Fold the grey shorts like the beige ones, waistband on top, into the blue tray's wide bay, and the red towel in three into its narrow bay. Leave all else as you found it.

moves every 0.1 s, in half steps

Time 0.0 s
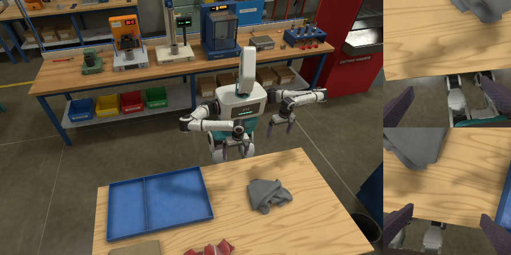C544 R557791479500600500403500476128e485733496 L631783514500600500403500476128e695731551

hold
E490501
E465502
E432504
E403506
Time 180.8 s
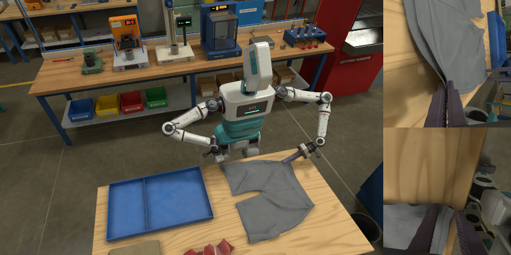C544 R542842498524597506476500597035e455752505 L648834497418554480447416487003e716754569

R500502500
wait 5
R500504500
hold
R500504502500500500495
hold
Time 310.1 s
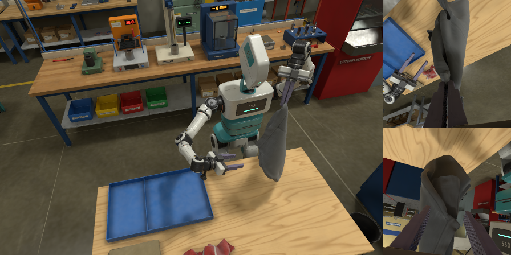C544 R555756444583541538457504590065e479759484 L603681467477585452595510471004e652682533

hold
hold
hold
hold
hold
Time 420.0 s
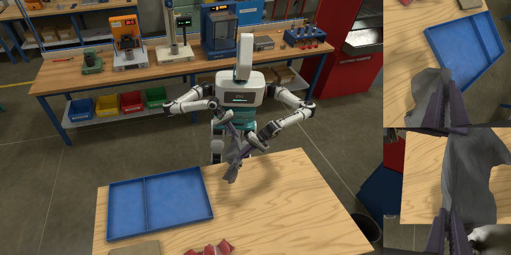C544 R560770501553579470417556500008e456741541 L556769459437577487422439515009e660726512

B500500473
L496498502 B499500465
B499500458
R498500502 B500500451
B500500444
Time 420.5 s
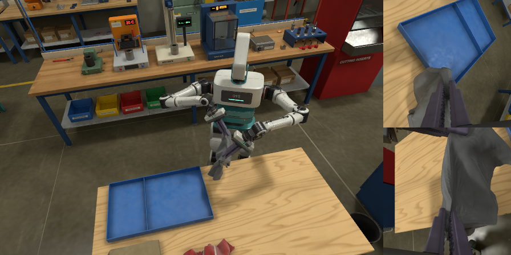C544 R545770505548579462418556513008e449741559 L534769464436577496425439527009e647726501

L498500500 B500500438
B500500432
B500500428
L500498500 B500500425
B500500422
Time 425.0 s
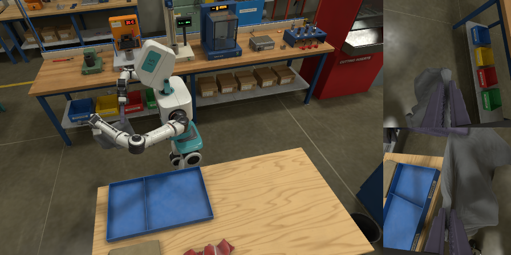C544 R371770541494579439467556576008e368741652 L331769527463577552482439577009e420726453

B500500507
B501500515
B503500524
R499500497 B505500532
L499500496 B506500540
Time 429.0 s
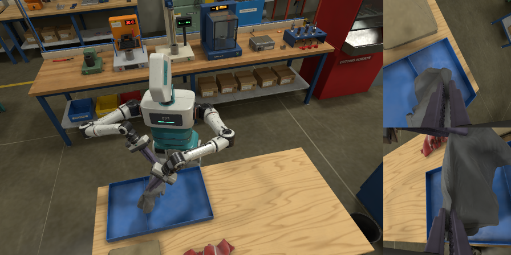C544 R439770453552579469417556503008e336741497 L433769411437577488423439517009e539727460

hold
hold
hold
hold
hold
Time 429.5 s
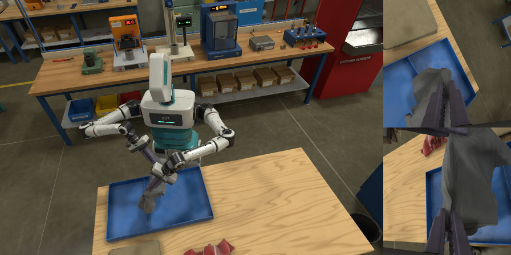C544 R439770453552579469417556503008e336741497 L433769411437577488423439517009e539727460

hold
hold
R517500504500498500500 L521498505500498500500
R533498508498496500500 L540498509498496500500
R542498511498494500500 L549498507498494502500
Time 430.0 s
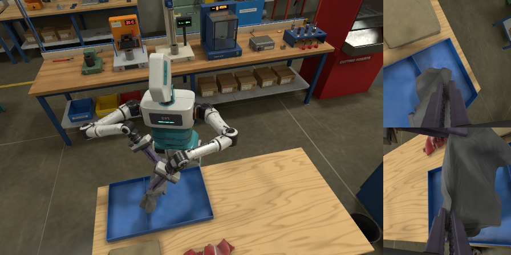C544 R443770454553579469417556501008e338740495 L439769412437576486422439516009e543727461

R542498511498494498500 L550500509500494502500
R540498509498496498500 L548500510500494500500
R540498509498496498500 L545500508498496500500
R540500511498496498500 L547498508498496500500e542498525
R540500509498496498500 L548500510500494500500
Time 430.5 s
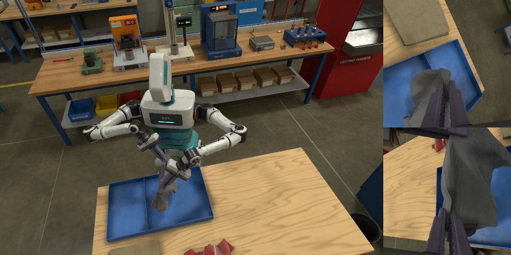C544 R454770457555578470418557497008e346740488 L452769415437576482422438513009e555728467

R540498511498494500500 L548500510500494500500
R540498509498494500500 L548500510498494500500
R540498509498496498500 L548500510498496500500
R540498509498496498500 L546500510500496500500
R540498509498494498500 L545500508500494500500
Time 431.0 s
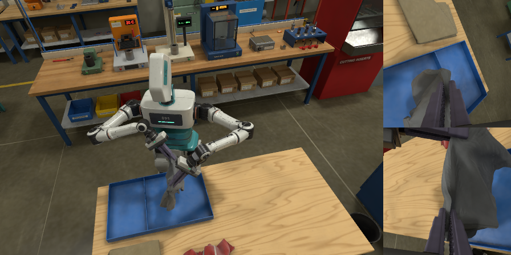C544 R465769459556577471418557492008e354738482 L465769417438575478422438509009e566729475

R540500509 L547500508498494500500
R540500509498496498500 L548500510498494500500
R540498509498494498500 L548500510500494500500e531502534
R540498509498494500500 L547500508500494500500e529502534
R540500509498496500500 L545500508498496500500e529508534
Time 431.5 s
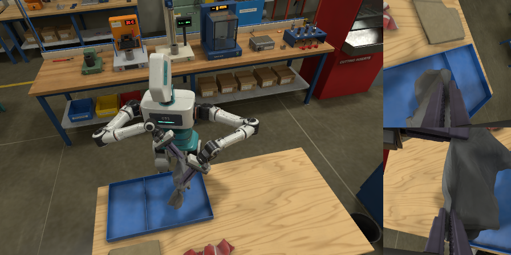C544 R476770462558577472418556487008e364737477 L478769419439575473422438506009e575731485

R540500509500496498500 L547500508498496500500e527508535
R539498507499494496500 L547500508498494498500
R539498507499494496500 L547500508498494498500
R541500507500494498500 L549500508496494499500
R542500509500494498500 L549500507496494497500
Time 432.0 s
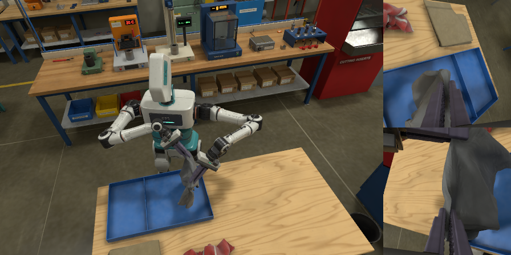C544 R488770464560576475420558483008e373737473 L491770422442574467421439503009e582734495

R541500507497496496500 L550500509497494496500
R539500507497496496500 L549500507498492498500
R541502507500494498500 L549502508498492498500
R541502507500494498500 L549502507497494496500
R541502507499494496500 L549502507497494496500
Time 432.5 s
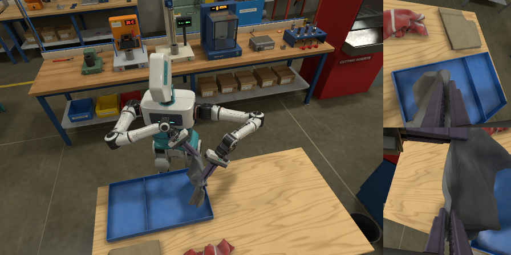C544 R499770465563574477422559479008e383737471 L505770424446575462419441500009e587737505

R539500507 L547502508496494499500
R539502507500496498500 L547502508496494499500
R540502509500494498500 L547502508498494498500
R540504509499494496500 L545504508498494498500
R538504509499494496500 L543506508497494496500
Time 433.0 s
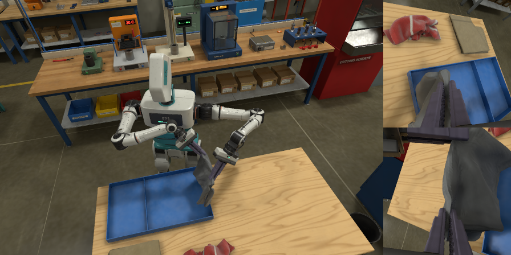C544 R510771467566573480425561475008e392738470 L518771426450574456418443496009e591740516

R537504507 L542506511496494497500
R538504509500496498500 L540506511497494496500
R538508511500496498500 L540510509497494496500
R536520509500498498500 L538518509497496494500
R534528510 L536528509499498494500
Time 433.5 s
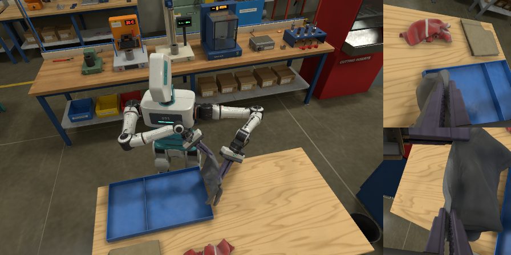C544 R520775470567572482426562473008e401739470 L529775429455575452416446494009e592743525

R534532510 L534534510499498492500
R532534510 L531536508499498492500
R519522506 L519522506
hold
hold
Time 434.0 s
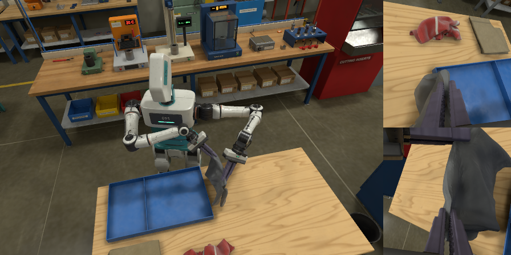C544 R525781471567572482426562473008e407742471 L534781430459577451414449493009e592744530

hold
hold
hold
hold
hold
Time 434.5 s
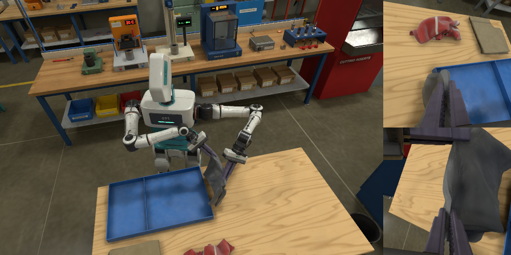C544 R525781471567572482426562473008e407742471 L534781430459577451414449493009e592744530

R500500500 L500500500
hold
hold
hold
hold
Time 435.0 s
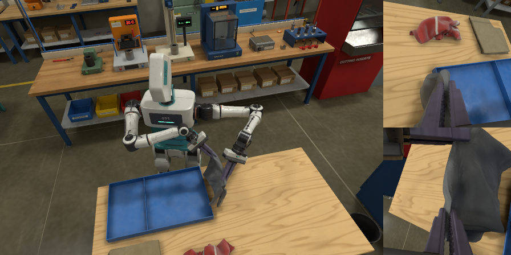C544 R525781471567572482426562473008e407742471 L534781430459577451414449493009e592744530

hold
hold
hold
hold
hold
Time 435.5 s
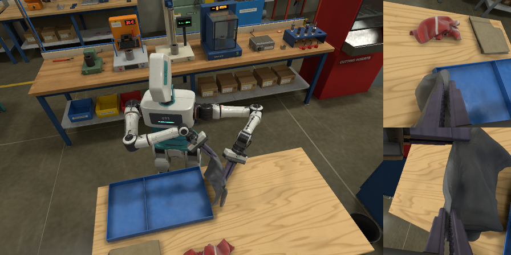C544 R525781471567572482426562473008e407742471 L534781430459577451414449493009e592744530

hold
hold
hold
hold
hold
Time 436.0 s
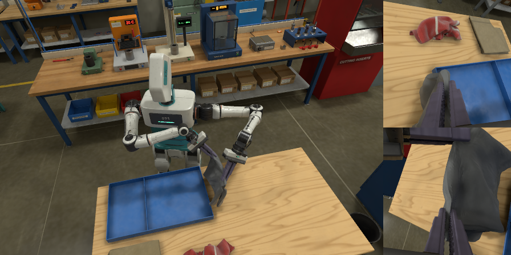C544 R525781471567572482426562473008e407742471 L534781430459577451414449493009e592744530

hold
hold
hold
hold
hold
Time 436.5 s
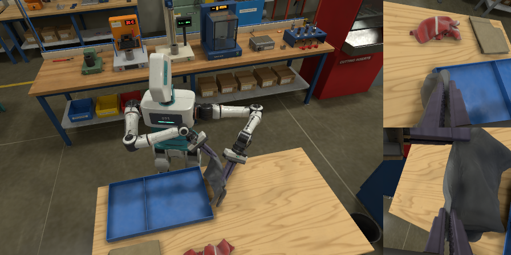C544 R525781471567572482426562473008e407742471 L534781430459577451414449493009e592744530

hold
hold
hold
hold
hold
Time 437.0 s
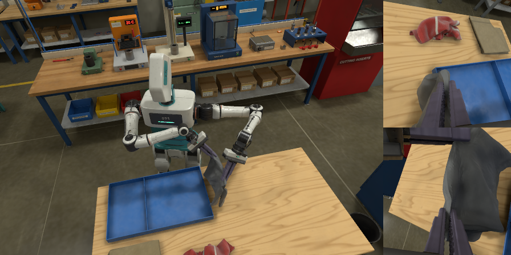C544 R525781471567572482426562473008e407742471 L534781430459577451414449493009e592744530

hold
hold
hold
hold
hold
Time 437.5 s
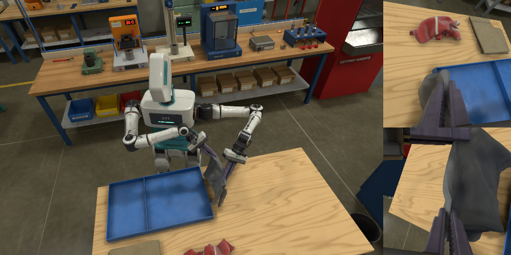C544 R525781471567572482426562473008e407742471 L534781430459577451414449493009e592744530

hold
hold
R484504498 L484504498
R467510494502498502500 L467510496502500500500
R461512493504498503500 L459512493504500497500
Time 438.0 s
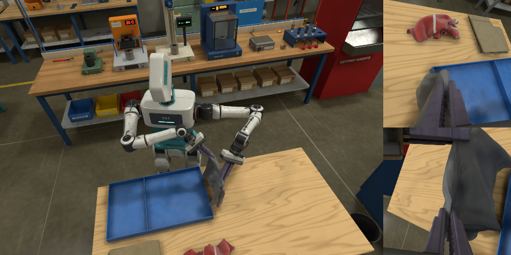C544 R521782470566573483426562473008e403743470 L530782429459578452414450493009e592744528

R461512495504498503500 L461512493
R463512495504498503500 L463512495502502500500
R463514495 L463512495504502499500
R463514495504500501500 L463512495504500497500
R461514493504500503500 L463512495504500497500
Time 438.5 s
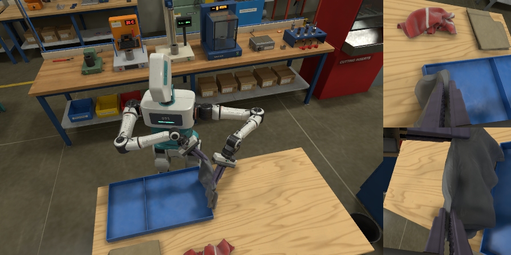C544 R511786469565575486425561475008e394745470 L519786428460580455413452492009e591742519

R463512495504498503500 L463512495
R463512495503498504500 L463512493504500499500
R463514495504498503500 L463512493504500499500
R463514493504498503500 L463512493504500497500e487488465
R463514495 L463514495504500497500e487486463
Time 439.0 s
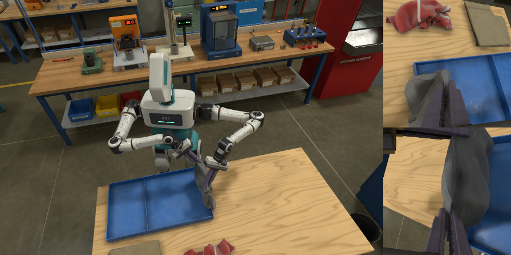C544 R500789467563577490423559476008e384747471 L509789426461582458412453490009e589740508

R463514495502500502500 L463512495503500496500
R463514493504500503500 L463514495505500493500
R463514493504498503500 L463514493505500493500
R463514493503498504500 L463514493503500494500
R463514495 L463514495503500494500
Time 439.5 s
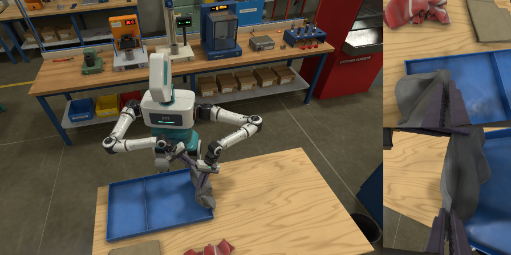C544 R490794465561579492422558477008e375749473 L499794424466586461409459488009e583737495

R463514495503500504500 L463514495505500493500
R463516493 L463514493505500493500
R463516493502498502500 L465514493503498494500
R463514495502498502500 L465514493503498494500
R463514495504498503500 L463516495505500493500
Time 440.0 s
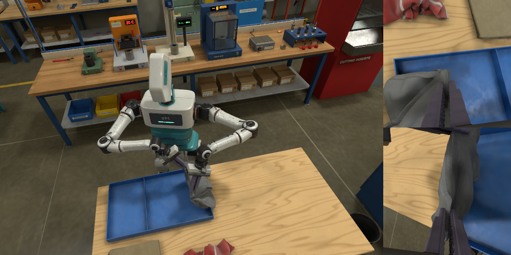C544 R480798464559580494421557478008e366751476 L489798422473590465407466485009e574735483

R465516493 L463516495505500493500
R465518493503500504500 L465516493505500493500e463488463
R465518495503500504500 L467516492505500493500
R467518494502498502500 L467516492503500494500
R467520492502498502500 L467520494505500491500
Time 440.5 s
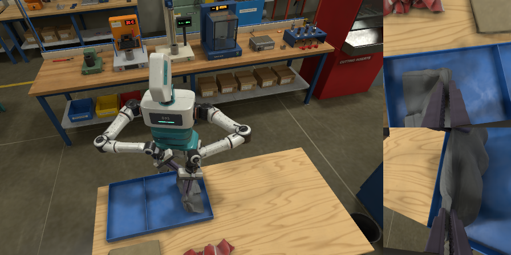C544 R471803462558582497420556478008e359753480 L479803420479593469405473484009e563733472

R467520492 L467520494507500491500
R467520494504500501500 L467520494507498491500
R469522496 L469522492507498491500
R469524494502498500500 L469522492507500489500
R469524494502498500500 L469524494507500489500
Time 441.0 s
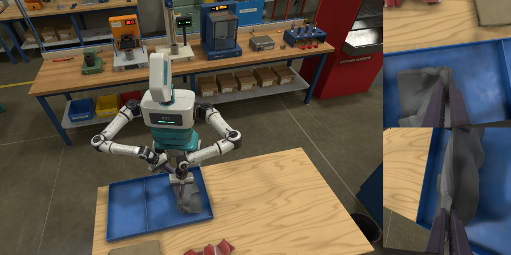C544 R462809460557582499420556479008e353757484 L470809418489596476403484482009e549733463

R469526494 L469524494507500491500
R469526494502500500500 L469524494507500491500
R469526494504500499500 L471526494507498491500
R469528494 L471526494505498489500e443506483
R471528494502498502500 L471526492505500489500e442506486
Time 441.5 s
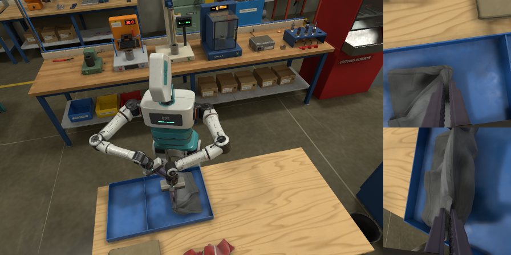C544 R453816458558582501420557480008e347760489 L462816417498598482402495480009e533736457

R473528494504498501500 L471526494507500491500e442512488
R473526494 L473526496507500491500e446516491
R483516496 L483516496e465508495
hold
hold
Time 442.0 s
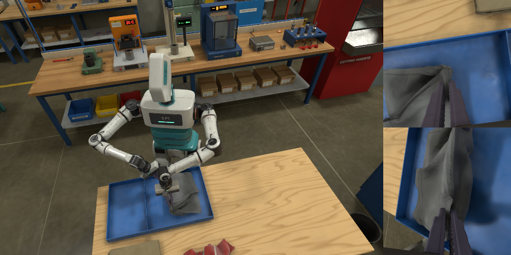C544 R449821457557582503420557480008e345762492 L457820416504599486402501480009e522738455

L502500500
hold
hold
R492506499 L491506495502498498500
R483512496502498500500 L485512492
R479516495 L481514492499500496500
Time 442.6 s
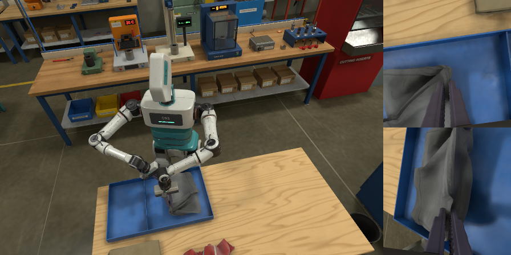C544 R447822456557582503420557480008e344762493 L456822415505599487402502479009e519739455

R481514494502500498500 L481514490
R481514494502500498500 L483514490497500496500
R481516494504498499500 L483514490
R481516496 L481516490499500496500
R481516496 L481516492
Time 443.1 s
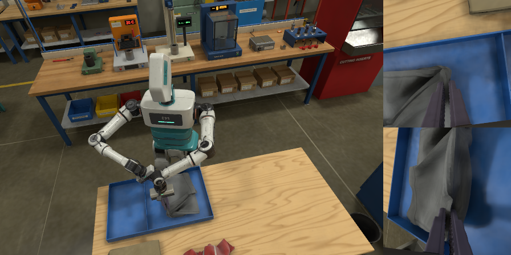C544 R442826455558581505421558481008e342764495 L451826412508599486402505479009e511742454

R481516496502500500500 L481514492498500498500
R481516496504498499500 L481514492497500496500
R481516496 L481516492
R479516497502500500500 L481516494497500496500
R479516497502500498500 L483516494497500496500
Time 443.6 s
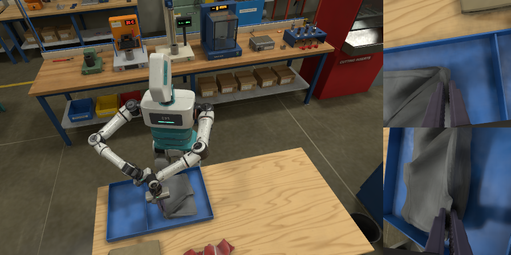C544 R437830453559581507421559481008e341766497 L446831411511598485403508479009e502746455

R481516496504498497500 L481516494499500496500
R481516494 L481516492499500496500
R481516496502498498500 L481514492497500494500
R481518496502500498500 L483516494497500494500
R483518496504500497500 L483514494497500496500
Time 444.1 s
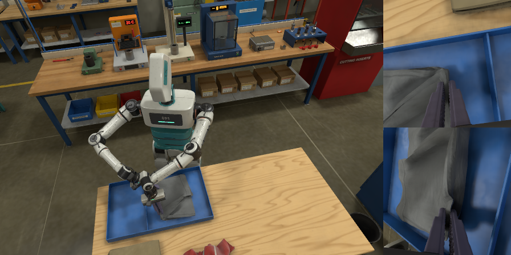C544 R432835452561579508423561482008e340768500 L441835409516597484403513478009e492750458

R490510497 L489510495
L496504499
R500502502
hold
R500502502500500502505 L500500500500500500510
